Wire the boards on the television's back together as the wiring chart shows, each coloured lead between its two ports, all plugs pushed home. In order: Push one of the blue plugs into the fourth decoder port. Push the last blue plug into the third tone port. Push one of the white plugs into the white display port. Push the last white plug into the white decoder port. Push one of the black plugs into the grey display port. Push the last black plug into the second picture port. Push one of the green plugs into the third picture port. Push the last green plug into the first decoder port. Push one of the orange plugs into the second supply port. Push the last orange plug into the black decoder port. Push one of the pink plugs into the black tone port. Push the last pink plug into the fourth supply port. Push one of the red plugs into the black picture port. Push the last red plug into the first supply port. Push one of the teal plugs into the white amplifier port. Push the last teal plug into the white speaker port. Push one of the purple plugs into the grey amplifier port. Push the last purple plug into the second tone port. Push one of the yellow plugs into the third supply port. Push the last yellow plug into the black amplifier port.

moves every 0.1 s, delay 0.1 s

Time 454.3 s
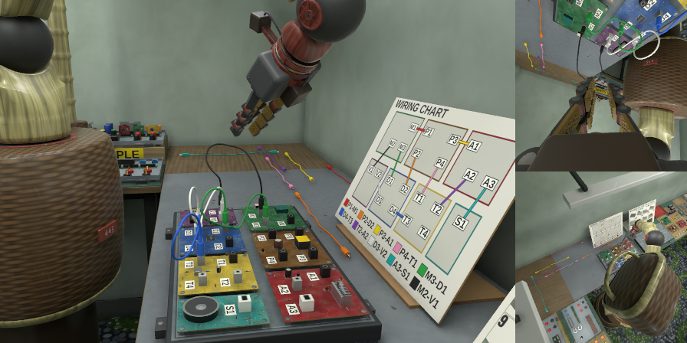C516 R494528437461562568428526435021e448422428

R523496543508479480500
R522497541508479480500
R520498539508480479500
R520498539508479479500
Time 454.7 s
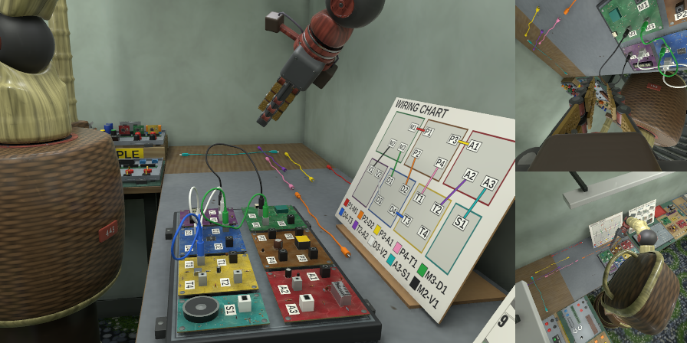C516 R505527455459566563463551422021e451420440

R519499538508478479500
R519502537508478480500
R519507535509478480500
R518513534509478481500
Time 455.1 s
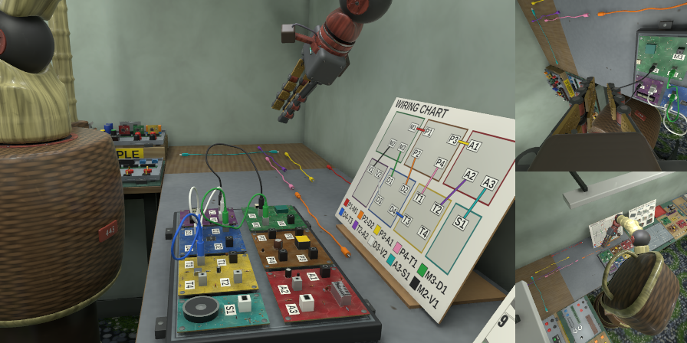C516 R514528472460571557508565424021e454420450

R517519531509478481500
R515524529509478481500
R514527526509477481500
R512530524508477481500
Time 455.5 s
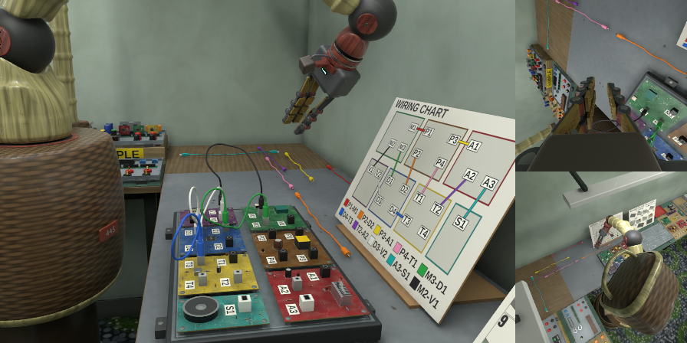C516 R522538486461575553550566444021e460426457

R512533524508477481500
R513534525509477482500
R513535526508477483500
R513537527508478483500
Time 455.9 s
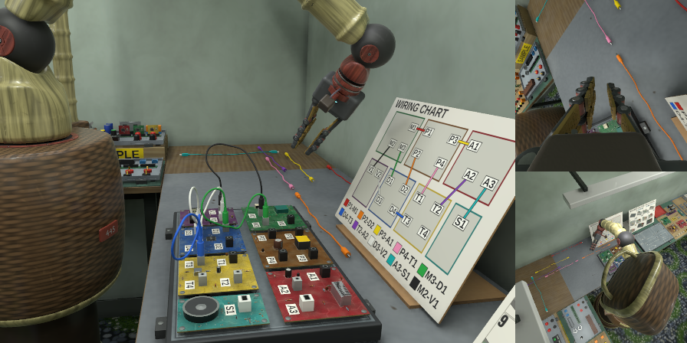C516 R528552497462578549581554476021e467435464

R511539528508479484500
R508540527507481485500
R502538525505486489500
R496534521503491493500
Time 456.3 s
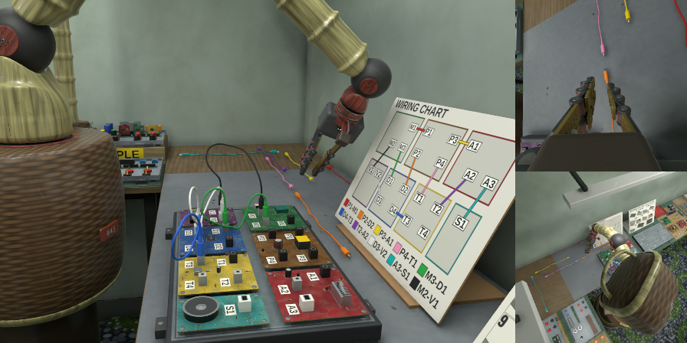C516 R532570510464581547593536509021e473447471

R492527515502496496500
R492518510
R495508504
hold
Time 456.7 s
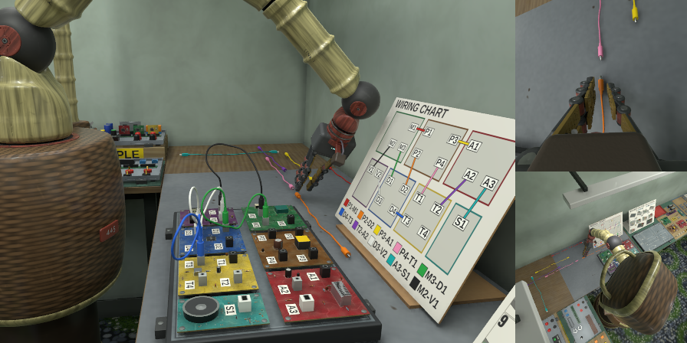C516 R530581516465581546594532516021e475454476

hold
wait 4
R499498498
hold
hold
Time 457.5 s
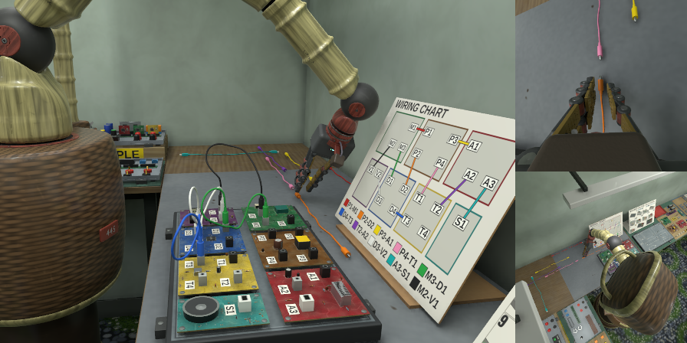C516 R530581516465581547594531515021e475454476

hold
R498499501499500499500
R496500502499499499500
R496501502499499499500
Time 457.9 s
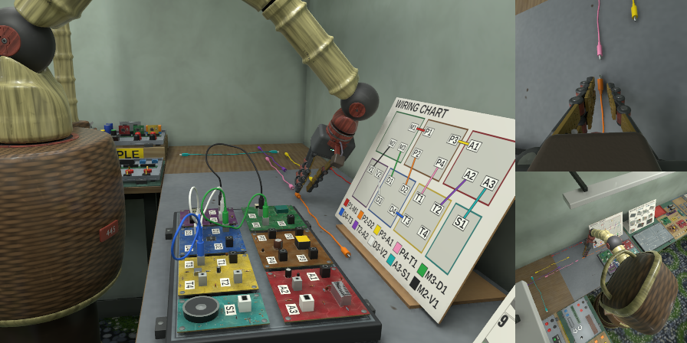C516 R530581516466582546594531515021e475454476

R496502502
R497502501
R497502500
R497501500
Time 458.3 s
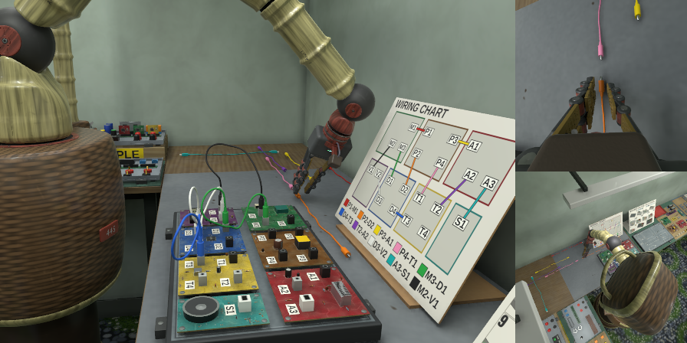C516 R529583517466582545594531516021e475454477

R497501501
R497501501
R498502502
R498501502
